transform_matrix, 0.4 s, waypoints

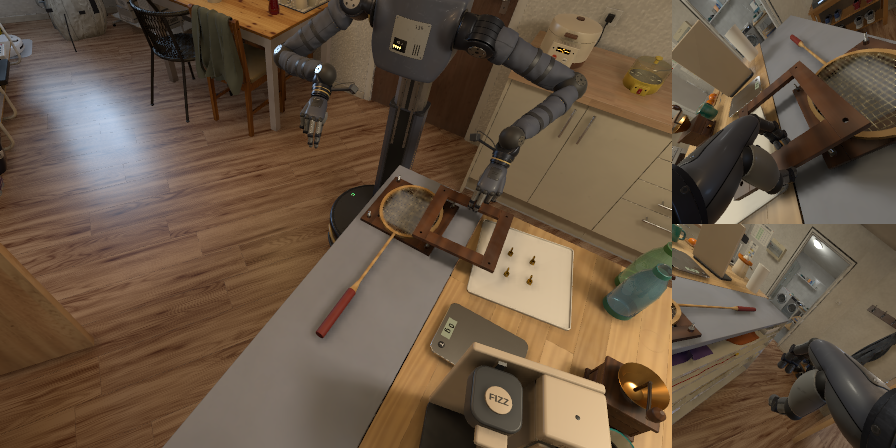R 509 -130 163, 36 10 -93, 90 24 38, 42, tips 15 18 124, 24 75 126, 6 75 126, -10 40 66, -22 39 59. L 407 411 79, 4 -1 -100, -100 1 -4, 34, tips 15 -24 124, 24 -73 125, 6 -73 125, -10 -43 56, -22 -41 51. Base. Camera 1412 364 967, -59 -26 -76, -47 88 7
right matrix: -0.258 0.896 0.362 0.509 0.966 0.238 0.099 -0.130 0.002 0.376 -0.927 0.163; gripper: 0.042; thumb: 0.015 0.018 0.124; index: 0.024 0.075 0.126; middle: 0.006 0.075 0.126; ring: -0.010 0.040 0.066; little: -0.022 0.039 0.059
left matrix: -0.008 -0.999 0.042 0.407 -1.000 0.008 -0.006 0.411 0.006 -0.042 -0.999 0.079; gripper: 0.034; thumb: 0.015 -0.024 0.124; index: 0.024 -0.073 0.125; middle: 0.006 -0.073 0.125; ring: -0.010 -0.043 0.056; little: -0.022 -0.041 0.051
base: 0.000 0.000 0.000

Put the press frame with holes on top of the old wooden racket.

right matrix: -0.258 0.896 0.362 0.509 0.966 0.238 0.099 -0.130 0.003 0.376 -0.927 0.163; index: 0.024 0.075 0.125
left matrix: -0.031 -0.998 0.053 0.402 -0.999 0.031 -0.008 0.363 0.007 -0.053 -0.999 0.080; gripper: 0.019; thumb: 0.020 -0.060 0.109; index: 0.022 -0.051 0.119; middle: 0.005 -0.050 0.115; ring: -0.010 -0.042 0.056; little: -0.022 -0.042 0.051
